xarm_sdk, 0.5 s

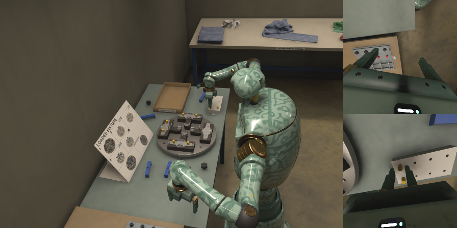R 364 -506 885, -1 0 -100, 0 -100 0, 28. L 341 451 1045, 0 0 -100, -94 34 0, 110. Base. Camera 105 1190 2126, 25 -76 -61, -97 -24 -9
right.set_servo_cartesian([363.6, -506.1, 884.8, 179.9, 0.7, -0.2])
right.set_gripper_position(213)
left.set_servo_cartesian([341.0, 450.7, 1045.3, -179.9, 0.2, -110.1])
left.set_gripper_position(850)
base.move(0.0, 0.0, 0.0)

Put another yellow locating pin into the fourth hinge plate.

right.set_servo_cartesian([363.4, -505.6, 863.0, 179.8, 0.5, -0.3])
left.set_servo_cartesian([341.0, 450.8, 1045.2, -179.9, 0.2, -110.1])
